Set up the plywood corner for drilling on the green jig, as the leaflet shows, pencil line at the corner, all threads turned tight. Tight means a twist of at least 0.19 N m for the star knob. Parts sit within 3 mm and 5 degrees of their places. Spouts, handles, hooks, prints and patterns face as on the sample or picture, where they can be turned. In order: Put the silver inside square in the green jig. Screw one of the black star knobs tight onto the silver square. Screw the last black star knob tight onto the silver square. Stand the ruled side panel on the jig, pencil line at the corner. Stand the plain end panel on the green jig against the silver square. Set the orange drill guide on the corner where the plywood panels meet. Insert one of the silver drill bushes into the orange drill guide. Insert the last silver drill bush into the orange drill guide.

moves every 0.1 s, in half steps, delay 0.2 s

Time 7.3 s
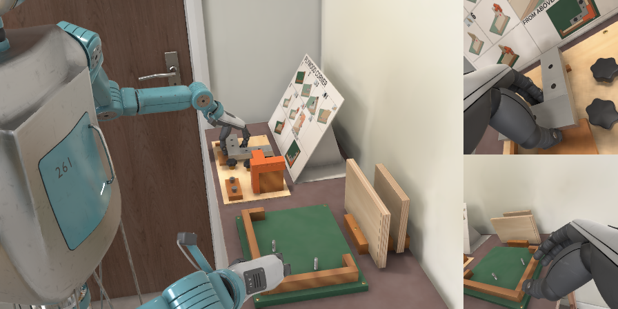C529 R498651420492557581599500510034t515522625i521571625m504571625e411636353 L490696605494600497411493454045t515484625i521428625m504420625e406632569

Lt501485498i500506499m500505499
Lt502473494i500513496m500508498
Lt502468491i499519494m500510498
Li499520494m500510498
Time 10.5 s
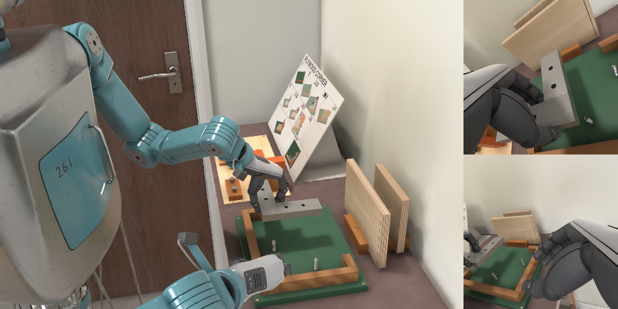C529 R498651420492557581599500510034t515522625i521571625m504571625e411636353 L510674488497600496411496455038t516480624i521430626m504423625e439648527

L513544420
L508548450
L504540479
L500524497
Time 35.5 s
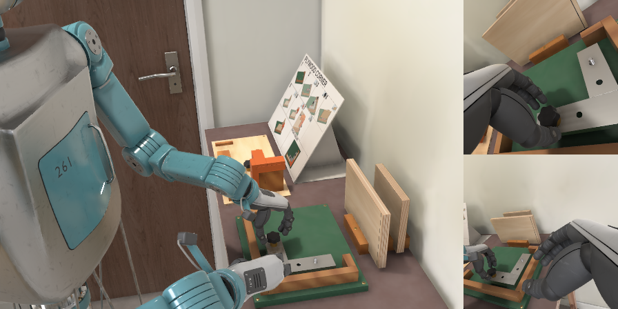C529 R498651420492557581599500510034t515522625i521571625m504571625e411636353 L511688485500600501414500449037t516479625i521427625m504427625e438649524

L500500500t500501500i500505500m500504500
Li500505500m500504500
Li500505500m500504500
L500500500500502500500i500501500m500504500
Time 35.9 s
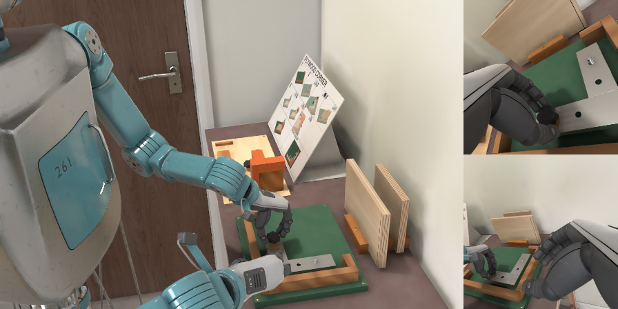C529 R498651420492557581599500510034t515522625i521571625m504571625e411636353 L511688485500600501414500449031t515479625i521433626m504432625e438649523

L500500500500520500500m500504501
L499502498498538501500m500504501
L499502498498546501500m500505500
L499500498500546500500t501486497i500510497m501504498
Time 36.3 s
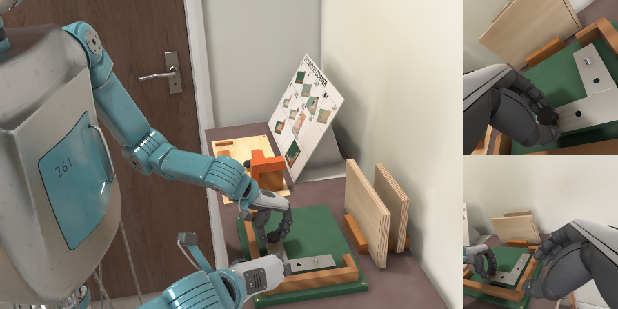C529 R498651420492557581599500510034t515522625i521571625m504571625e411636353 L511688485500600501408500461029t515479625i521434626m504437626e438649528

L499500498500548500500t502473492i499519494m501507496
L499500498498548501500t503464486i499525490m501510494
L500500497497548500500t501466487e510478554
L500498497499546498500t499466487i500526489m501510495
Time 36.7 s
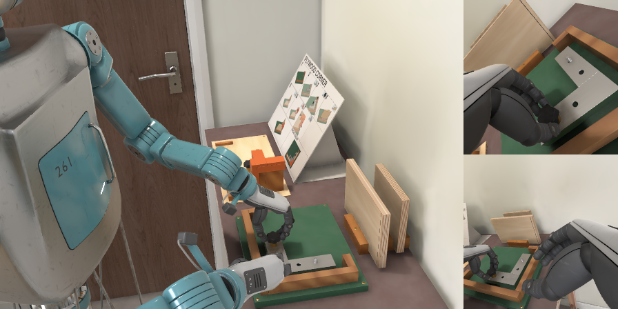C529 R498651420492557581599500510034t515522625i521571625m504571625e411636353 L511689485500600501400500495023t519475624i520435625m504439624e438646538

L502498496500536500500t496467487m501509496
L500500497500498500500t493467487
hold
Lt492465487i496525490m500507497
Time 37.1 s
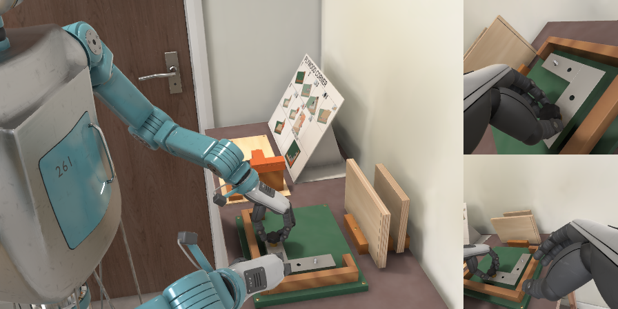C529 R498651420492557581599500510034t515522625i521571625m504571625e411636353 L511689486500600501401500513022t523475624i524435625m505441624e439643544

hold
hold
L500500500t498470490i501524491
L501498502t497486497i501512497m501504499
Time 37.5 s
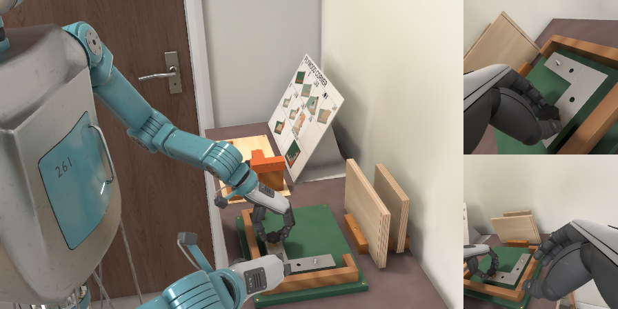C529 R498651420492557581599500510034t515522625i521571625m504571625e411636353 L511689485500600501400500510022t521475624i518434625m503440624e439644543

Lt500501500i501500500m501500500
L500496500i499499500m500499500
Lt499501500i499499500m500498500
Lt499501499i499499499m500498499
L502496499t499503499i500497499m500496499
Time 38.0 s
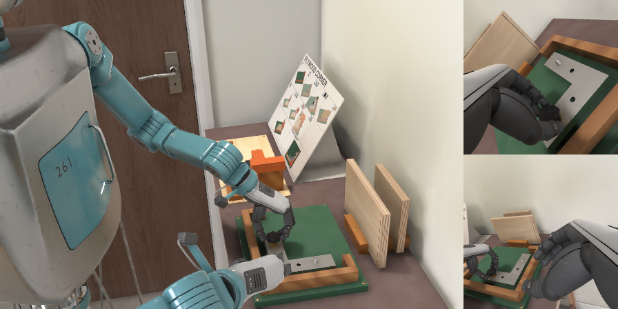C529 R498651420492557581599500510034t515522625i521571625m504571625e411636353 L511688485500600501400500510027t522477624i519432626m504439625e439644543

Lt496508500i501491500m500486500
L500498500t495507500m500484500
Lt495503501i501495500m500490501
Li501499500
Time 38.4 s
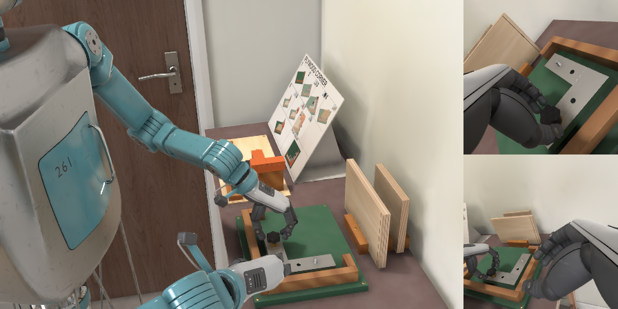C529 R498651420492557581599500510034t515522625i521571625m504571625e411636353 L511688485500600501401500510043t519483624i520424626m504426625e439644543

hold
L500502500500494500500t499498500i501501500m501502500
L500502500500464500500
L500500500500432500500m500501500
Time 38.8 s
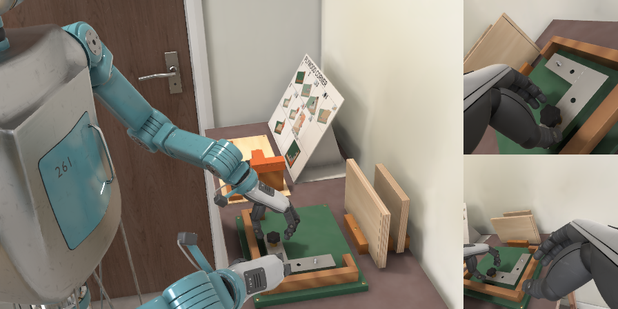C529 R498651420492557581599500510034t515522625i521571625m504571625e411636353 L511688485500600501400500509045t516483625i521424626m504423625e439644543

L499498498500416500500
L499500498500418500500e502518413
L500500500500448500500
L500498500500480500500
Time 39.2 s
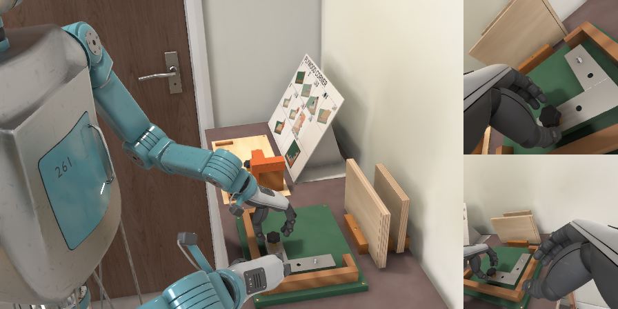C529 R498651420492557581599500510034t515522625i521571625m504571625e411636353 L511688485500600500410500456043t515482625i521424626m504424625e437649527

hold
hold
hold
L500504497t500495500i500506500m500505500
L499506496
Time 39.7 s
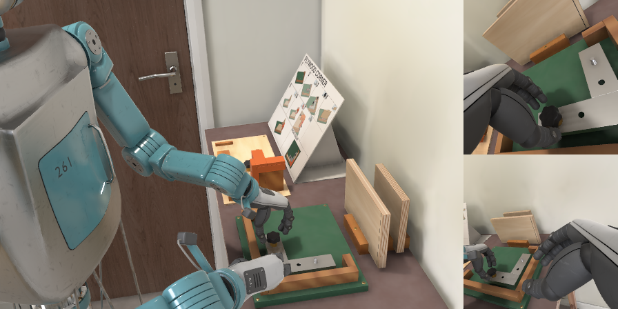C529 R498651420492557581599500510034t515522625i521571625m504571625e411636353 L511688485500600500414500449043t515482625i521424626m504424625e438649524

L499504496t500495500i500506500m500505500
Lt500495500i500506500m500505500
Lt500495500i500506500m500505500
Lt500500499i500506500m500505500
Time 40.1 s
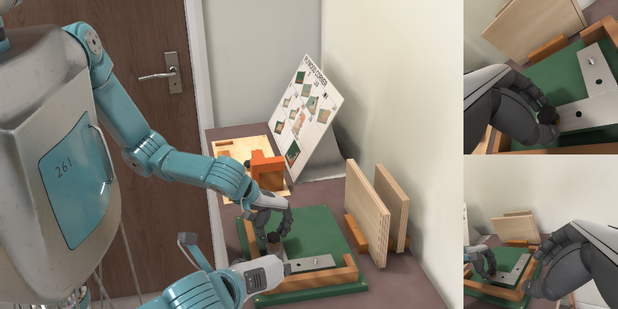C529 R498651420492557581599500510034t515522625i521571625m504571625e411636353 L511688484500600500414500449032t515477625i521431626m504430625e438649523

Lt500501500i500501500m500505500
L500500500500502500500m500505500
L500500500500518500500t501491498i499507498m500501499
L500502500500538500500t502477494i499516495m500504497
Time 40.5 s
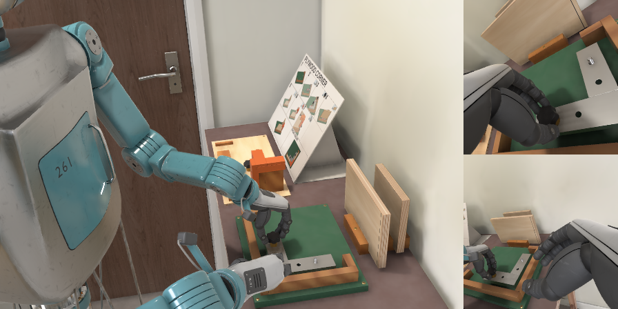C529 R498651420492557581599500510034t515522625i521571625m504571625e411636353 L511688485500600500414500449029t515478625i521433626m504435626e438649524

L500500500500546500500t502472491i499519493m501507496
L500500500500548500500t501472491i499520493
L500500500500548500500t500470489i499523491m501507497
L500500500500546500500t499467487i500525490m500508497
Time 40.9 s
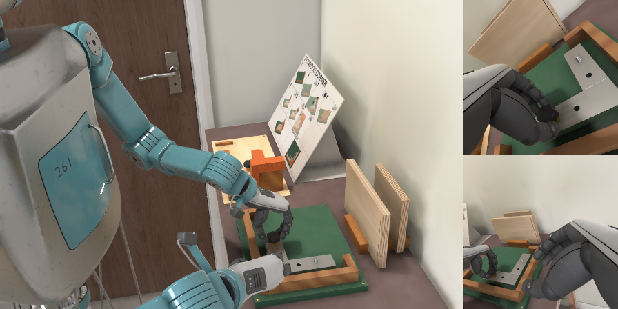C529 R498651420492557581599500510034t515522625i521571625m504571625e411636353 L511689485500600501403500477024t518475624i520435626m504437624e437648533

L500500500500536500500t498465486i500526490e507482541
L500498497498524501500
L500500497498518501500
L502500499499516498500
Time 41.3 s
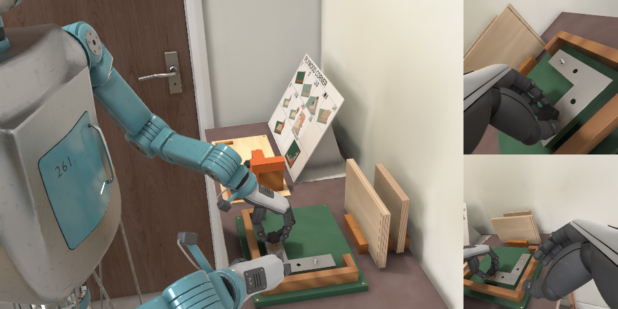C529 R498651420492557581599500510034t515522625i521571625m504571625e411636353 L511688485500600501400500502023t520474624i521434626m503438624e438645541

L500500500500516500500t496466486
L500500500500518500500
L500500500500500500500t494467486i499527489
hold
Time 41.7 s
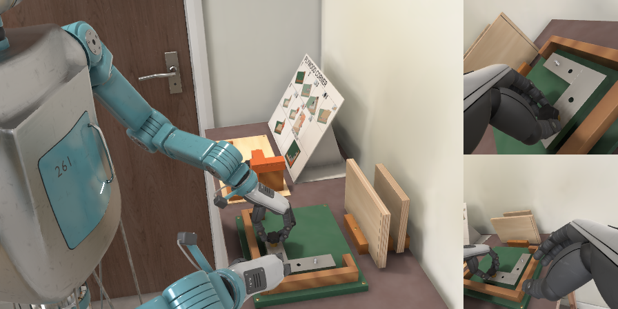C529 R498651420492557581599500510034t515522625i521571625m504571625e411636353 L511689485500600500401500514023t521474624i521434626m503438624e439643544

Lt493466486
hold
Lt493467486
Lt498471489
Lt496486496i502512497m501503499
L501498502t499500500i500499500m500499500
Lt499501500
L500496500t499501500i499498500m500498500
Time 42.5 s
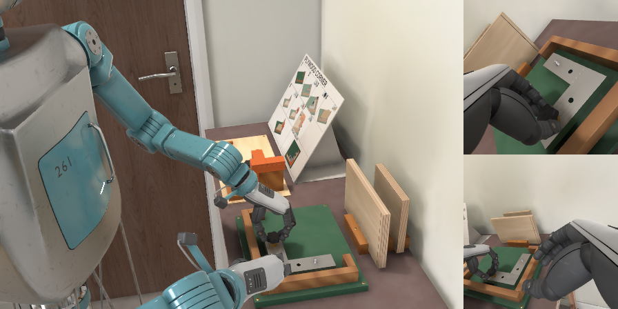C529 R498651420492557581599500510034t515522625i521571625m504571625e411636353 L511688485500600500401500510025t520475624i518433626m503437624e438644543

Lt499501500i499498500m500498500
L500496500t499503500i499497500m500496500
Lt497508499i501492499m500489500
Lt496507500i503493500
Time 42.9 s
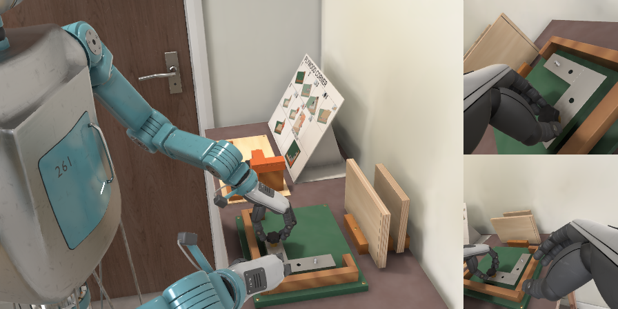C529 R498651420492557581599500510034t515522625i521571625m504571625e411636353 L511688485500600500401500510030t520477624i517430626m503435624e439644543

Lt496504500m501492501
Li503499500
Lt499499500
L500500500500488500500t499498500i501501500m500501500
